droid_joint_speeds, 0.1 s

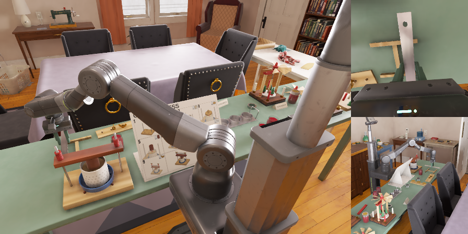R joints -50 70 39 0 71 50, 571 502 67, 0 0 -100, 1 100 0, 27. Torso joints 466. Base. Camera -339 343 731, 75 -35 -56, -42 -91 1

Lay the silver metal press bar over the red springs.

[-0.04, -0.42, 0.15, 0.00, 0.28, -0.27, 1.00, 0.000, 0.000, 0.000, 0.00]
